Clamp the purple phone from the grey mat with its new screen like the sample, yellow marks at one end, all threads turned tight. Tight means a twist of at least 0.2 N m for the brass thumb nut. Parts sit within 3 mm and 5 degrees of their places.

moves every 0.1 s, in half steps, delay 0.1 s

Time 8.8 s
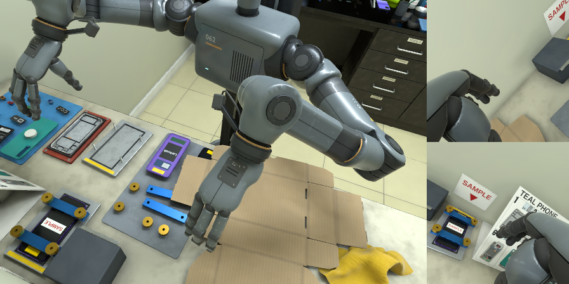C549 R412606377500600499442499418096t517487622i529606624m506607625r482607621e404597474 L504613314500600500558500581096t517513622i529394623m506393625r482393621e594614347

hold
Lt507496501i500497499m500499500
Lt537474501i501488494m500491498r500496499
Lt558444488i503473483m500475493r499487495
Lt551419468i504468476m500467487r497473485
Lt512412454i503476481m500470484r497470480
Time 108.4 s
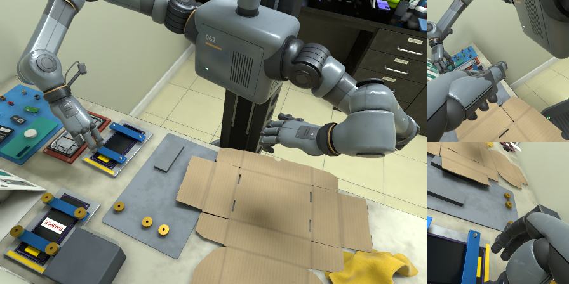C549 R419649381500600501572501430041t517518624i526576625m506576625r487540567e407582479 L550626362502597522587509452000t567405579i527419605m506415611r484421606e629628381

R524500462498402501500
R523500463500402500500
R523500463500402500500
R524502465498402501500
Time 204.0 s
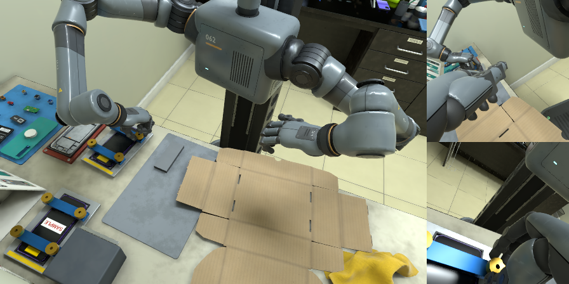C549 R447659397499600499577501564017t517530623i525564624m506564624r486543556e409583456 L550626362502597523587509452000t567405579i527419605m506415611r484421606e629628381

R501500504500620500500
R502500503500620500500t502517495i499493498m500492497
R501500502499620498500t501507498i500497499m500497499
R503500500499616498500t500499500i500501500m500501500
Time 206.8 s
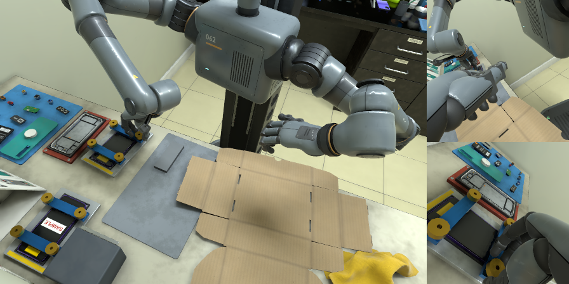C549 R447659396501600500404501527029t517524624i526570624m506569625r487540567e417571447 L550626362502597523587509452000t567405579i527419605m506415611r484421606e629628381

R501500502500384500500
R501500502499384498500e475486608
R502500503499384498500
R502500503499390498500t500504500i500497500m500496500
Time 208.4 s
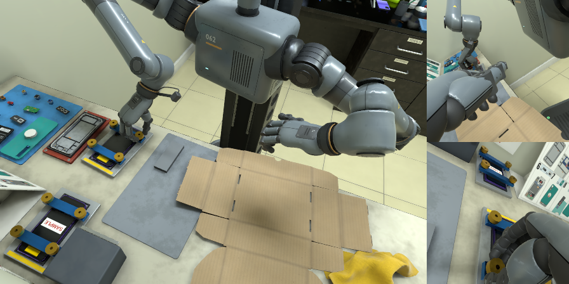C549 R448659396501600500416501446018t517530623i525563624m506564624r487540562e415564463 L550626362502597522587509452000t567405579i527419605m506415611r484421606e629628381

R497500500501618502500t502520493i500494498
R496500501501618502500m500491496r500501497e519526434
R496500501501618502500
R496500501500618500500
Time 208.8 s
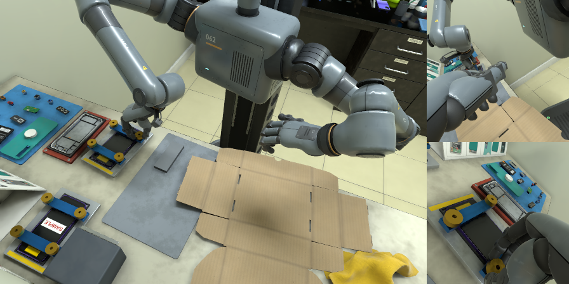C549 R448659396500600500405500532017t517530623i525563624m506564625r487541559e421567443 L550626362502597522587509452000t567405579i527419605m506415611r484421606e629628381

R497500502500618500500r500501499
R495500504502618499500e486530501
R495500504499616498500
R498500504500618500500
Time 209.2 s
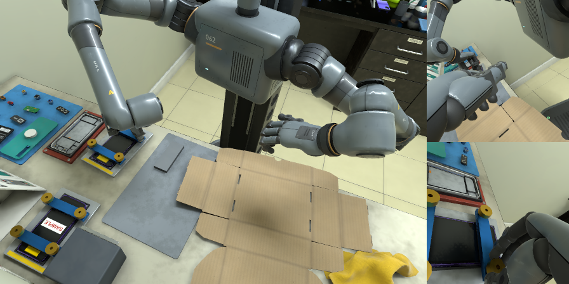C549 R447659396499600500465500594017t517530623i525563624m506564624r487542557e419575439 L550626361502597522587509452000t567405579i527419605m506415611r484421606e629628381

R498500504500618500500
R498500504499618498500
R499500506497618500500
R501500504500618500500
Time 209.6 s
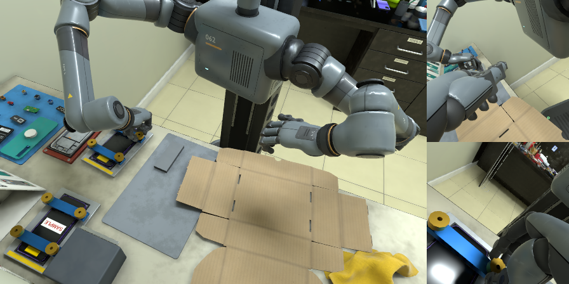C549 R447659397499600500550500587017t516530623i525563624m506565624r487542557e413580448 L550626361502597522587509452000t567405579i527419605m506415611r484421606e629628381

R501500504500620500500
R501500502497620500500
R501500502497620500500e493490609
R501500502500620500500t502513497i500495499m500493498
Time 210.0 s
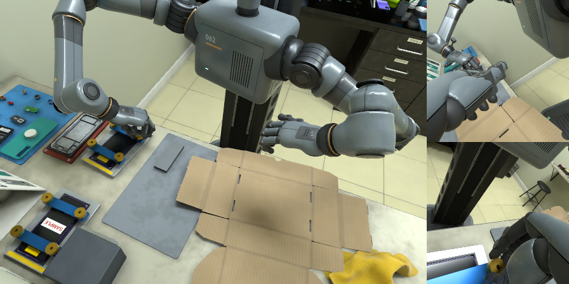C549 R447659398499600501600501505017t516530623i525563624m506565624r487542557e407580474 L550626362502597523587509452000t567405579i527419605m506415611r484421606e629628381

R502500499500618500500t501503500i500499500m500498500
R502500499498604501500t500499500i500501500m500501500
R502498499497560500500t500499500i500502500
Rt500499500i500502500m500502500
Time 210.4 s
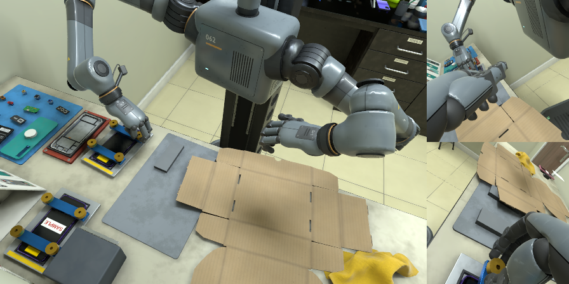C549 R448659398499600501577501436020t516529623i525564624m506566625r487542557e409578488 L550626362502597522587509452000t567405579i527419605m506415611r484421606e629628381

Rt500498500i500503500m500502500
Rm500503500
Rt500498499m500502500
R498500501498474501500
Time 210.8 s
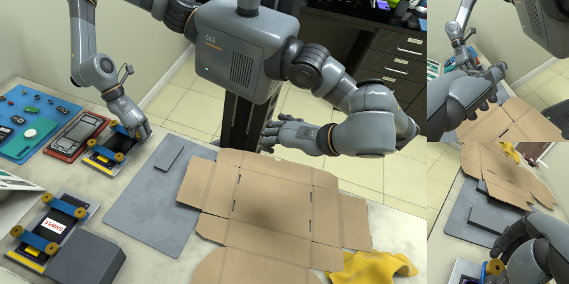C549 R448659397500600500572500430025t516526623i525567624m506569625r486542557e409578490 L550626362502597522587509452000t567405579i527419605m506415611r484421606e629628381

R496500501498428501500t500499500i500501500r500499503
R494500499500394500500t501499501r500498506e487508418
R496500498500384497500i500502501r500498507
R499500498499382498500r500499506
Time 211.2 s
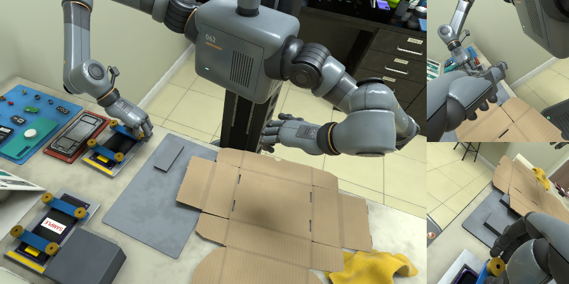C549 R447659398499600500596501470027t516525623i525568624m506569625r487541559e407580481 L550626362502597522587509452000t567405579i527419605m506415611r484421606e629628381

R500500500500382500500i500501500
R499498498500382500500r500500502e520498396
R499498498500384500500t500499500
R500500497500382503500r500500501
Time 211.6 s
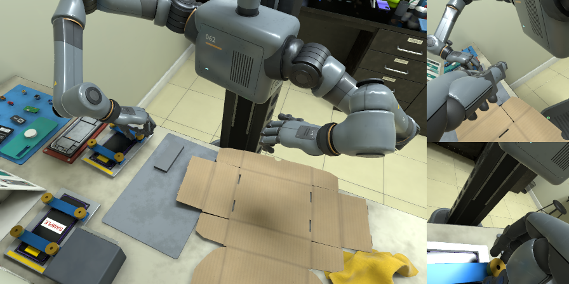C549 R447659397501600499583500556028t517525624i526569625m506569625r487540565e409582459 L550626362503597522587509452000t567405579i527419605m506415611r484421606e629628381

R500500497500382503500
R499498498501382502500e535480440
R499498498500382500500
R500498497498382501500
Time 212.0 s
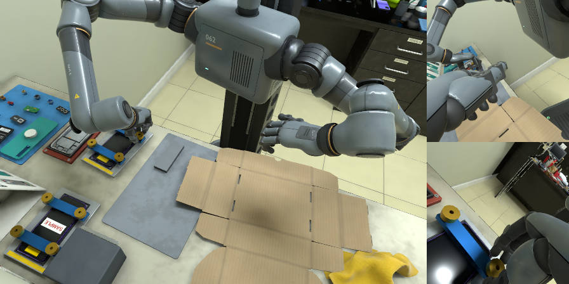C549 R447659397501600500509500600029t517524624i526569624m506569625r487540566e415579443 L550626362503597522587509452000t567405579i527419605m506415611r484421606e629628381

R500500497498382501500e522466486
R502500499498382501500
R502498499498384501500
R502498499498384501500
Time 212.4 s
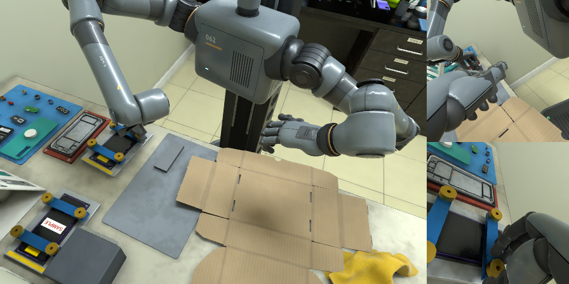C549 R447659396501600500428501569029t517524624i526569624m506569625r487540566e420573440 L550626362502597522587509452000t567405579i527419605m506415611r484421606e629628381

R503500500500384500500e491464549
R503500500500384500500
R501498502499384498500
R502498503499384498500e471490616
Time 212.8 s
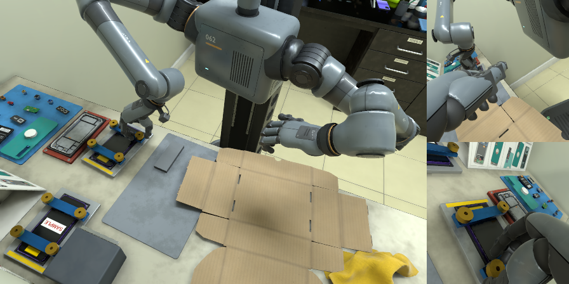C549 R448659396500600500401500488029t517524624i526569624m506569625r487540566e418566451 L550626362502597523587509452000t567405579i527419605m506415611r484421606e629628381

R501500504499384498500
R500500503500392500500t500506500i500496500m500495500
R500500503499404498500e496514612
R500500503500414497500i500496500m500494500
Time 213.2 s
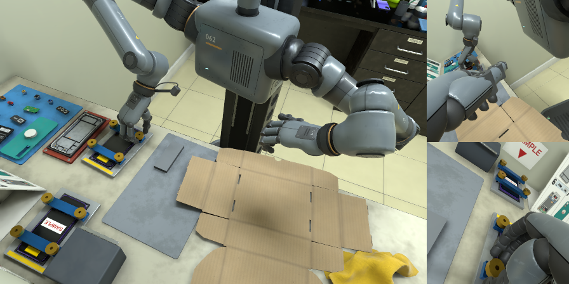C549 R448659397499600501445500416027t517525624i526569624m506568625r487540566e412567477 L550626362502597522587509452000t567405579i527419605m506415611r484421606e629628381

R499498498499442498500t500499500i500496500m500496500e505508551
Rt500505499i500498500m500497499
R500502500502520499500t501513496i500495498m500495497r500501498
R500502500502558499500t502522493i499492497m500492496r500500497
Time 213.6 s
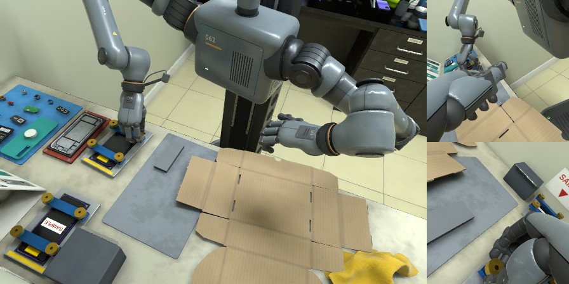C549 R448659397499600500485500401021t517527624i525565625m506564625r487540566e413568489 L550626362503597522587509452000t567405579i527419605m506415611r484421606e629628381

R499500498500576500500i499491497m500491496
R498500497498592501500m500490496r500500497e510472396
R496500495500608503500r500500497
R496500495502616503500
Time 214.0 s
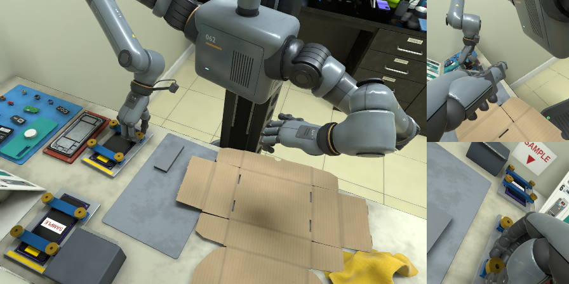C549 R448659397501600500437501422017t516530623i525565624m506563624r487540563e414564474 L550626362503597522587509452000t567405579i527419605m506415611r484421606e629628381

R496500495501618502500t503520494m500492497r500500497e531504380
R496500498501618502500
R496500498501618502500
R496500498501618502500r500501498
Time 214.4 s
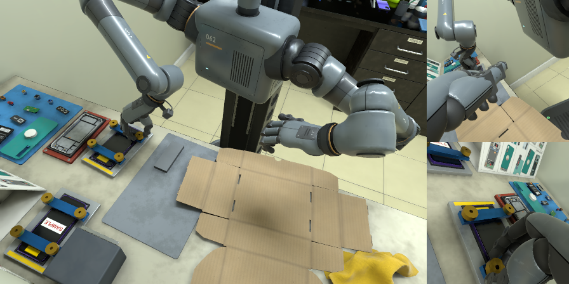C549 R448659396501600500400501498018t516530623i525564624m506563624r487540559e419564449 L550626362502597522587509452000t567405579i527419605m506415611r484421606e629628381

R494500499501618502500e508532460
R496500501501618502500
R496500501501618502500m500491496r500501499
R494500502502618499500
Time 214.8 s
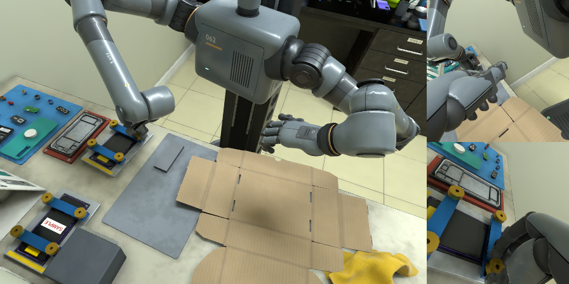C549 R447659396500600499436500577017t516530623i525564624m506563624r487541558e421572439 L550626362502597522587509452000t567405579i527419605m506415611r484421606e629628381

R495500504502620499500e475526523
R495500504500620500500
R495500504500618500500
R498500504500618500500
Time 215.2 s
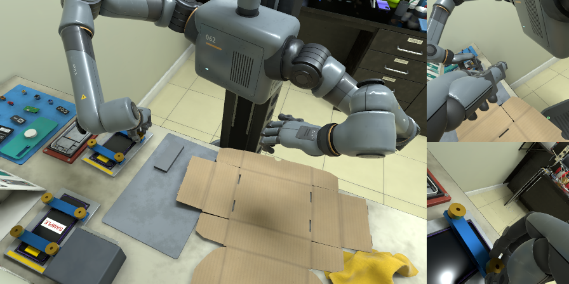C549 R447659397500600500519500598017t516530623i525564624m506563624r487542557e416578444 L550626361502597522587509452000t567405579i527419605m506415611r484421606e629628381

R498500504500618500500
R498500504502618499500
R498500504500620497500
R500500503500620500500
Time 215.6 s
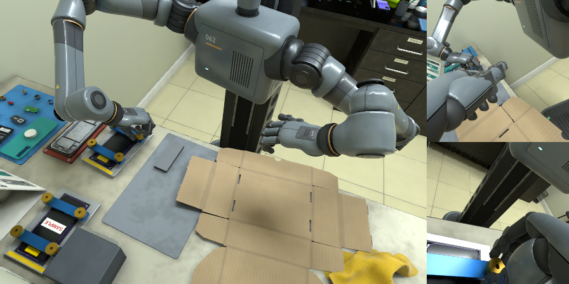C549 R447659397499600500593501538017t516530623i525564624m506564624r487542557e408581465 L550626362502597523587509452000t567405579i527419605m506415611r484421606e629628381

R500500503500620500500t504518495m500492497r500501499
R501500502500620500500t502508498i500496499m500496499r500501500
R501500502500618500500t500499500i500501500m500499500r500499500e514480594
R503500500499582498500m500501500r500499501
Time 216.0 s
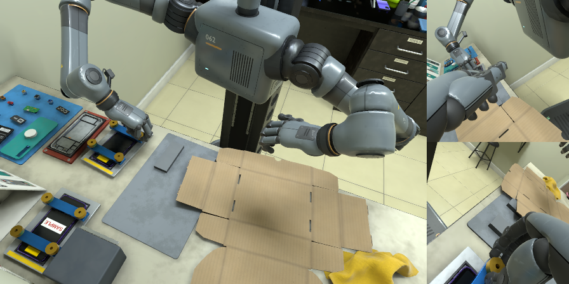C549 R447659397499600501587501451018t516530623i525565624m506564625r486543556e409578487 L550626362502597523587509452000t567405579i527419605m506415611r484421606e629628381

R502500499497536500500t500498500i500501500m500502500
Rt501499500i500502500
Rt501498500i500504500m500504500
Rt500498500i500502500m500503500
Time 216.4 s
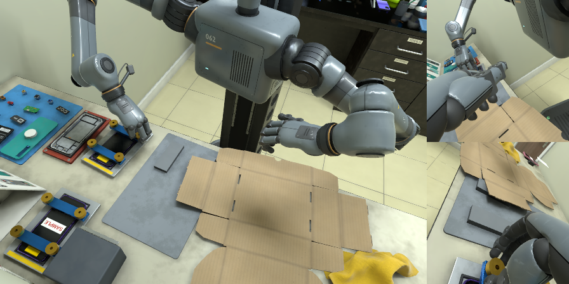C549 R447659397499600500571500430023t516527624i525567624m506566625r487542557e409577490 L550626362503597522587509452000t567405579i527419605m506415611r484421606e629628381

R500500503499492498500t500498500i500499500
R497498502500454500500t500498500i500499500r500500501
R496498501500412500500i500501500r500499505
R497500500499394498500m500501500r500498506
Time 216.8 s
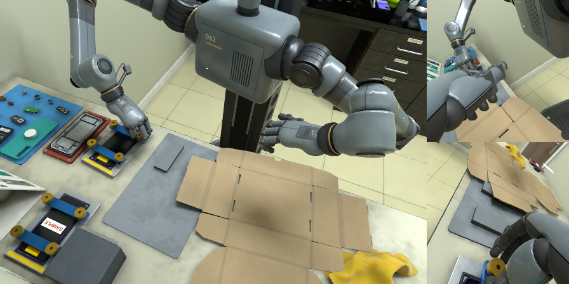C549 R447659398499600500581500441027t516525624i525568624m506569625r487542557e409578488 L550626362502597522587509452000t567405579i527419605m506415611r484421606e629628381

R499500498500390497500r500499505e496508404
R499500498500390500500t501500500r500500504
R499500498500390500500r500500503
R499500498500390500500
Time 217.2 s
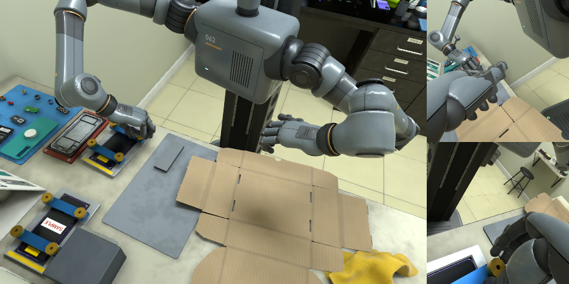C549 R447659398500600500596500529029t516524624i526569624m506570625r487541564e408581463 L550626362502597522587509452000t567405579i527419605m506415611r484421606e629628381

R499500498500390500500e525496412
R498500497498390501500r500500501
R499500498500390503500
R500498497500390503500e531480448
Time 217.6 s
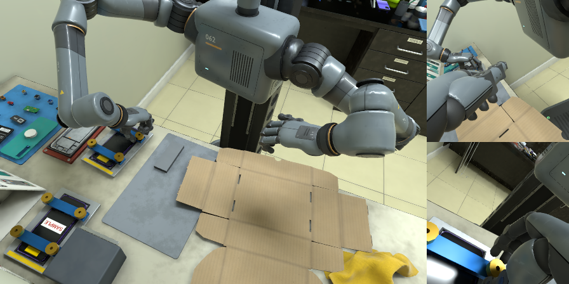C549 R447659397501600500551500586029t517524624i526569624m506570625r487540566e412581450 L550626362503597522587509452000t567405579i527419605m506415611r484421606e629628381

R500500497498392501500
R500500497498390501500
R499500498498390501500e523468483
R500498500498390501500
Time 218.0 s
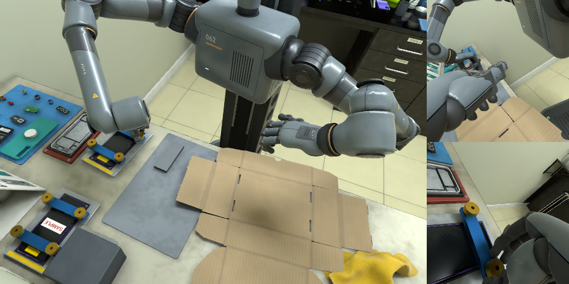C549 R447659397501600500461500592029t517524624i526569624m506570625r487540567e419575440 L550626362503597522587509452000t567405579i527419605m506415611r484421606e629628381

R502498499498390501500t500503500i500499500m500497500
R502500499500392500500t500505500i500496500m500494500
R503500500500400500500t500505500e496468532
R501500502500438500500t500504500i500496501m500494500
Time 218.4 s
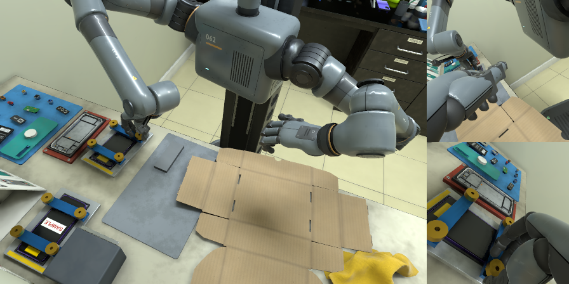C549 R447659396500600500409500542025t517526624i525568624m506567625r487540567e420570442 L550626362502597522587509452000t567405579i527419605m506415611r484421606e629628381

R501500502500486500500t500499500i500496501m500499500
R498502501500544500500t499501499i500501500m500499499
R497502500500590500500t500509498i500498499m500495498r500500499
R497502500500608500500t501517496i500495498m500492497r500500497
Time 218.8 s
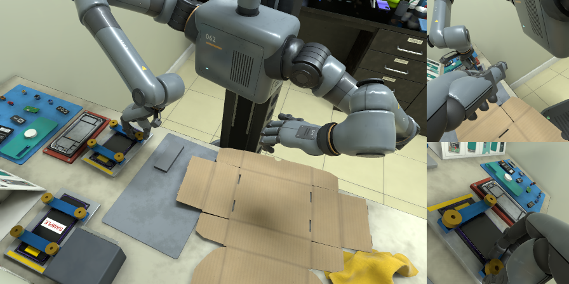C549 R447659396500600500408500539021t517527624i525565625m506564625r487540567e420571442 L550626362502597522587509452000t567405579i527419605m506415611r484421606e629628381

R498502501501610502500t503522493i499491497m500489495e499530481
R497500502501610502500r500500497
R497500502500610500500t503521493i499491497m500488495r500500497
R495500504500610500500r500500497
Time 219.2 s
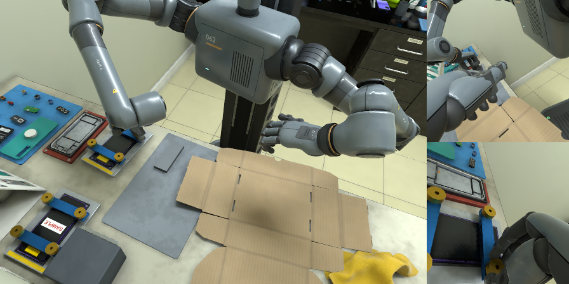C549 R447659397500600500466500594017t517530623i525563624m506564624r487540563e418577440 L550626362502597522587509452000t567405579i527419605m506415611r484421606e629628381

R495500504500612500500r500500497e473520534
R498500504500612500500m500489496r500500497
R498500504500610500500
R498500504500612500500r500501498
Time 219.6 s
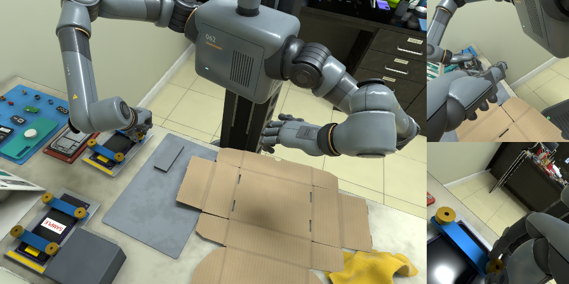C549 R447659397499600500538500593017t516530623i525563624m506563624r487540560e413580446 L550626362502597522587509452000t567405579i527419605m506415611r484421606e629628381

R498500504500612500500e474502583
R500500503500610500500
R500500503500610500500t504520493m500488495r500501499
R500500503500612500500
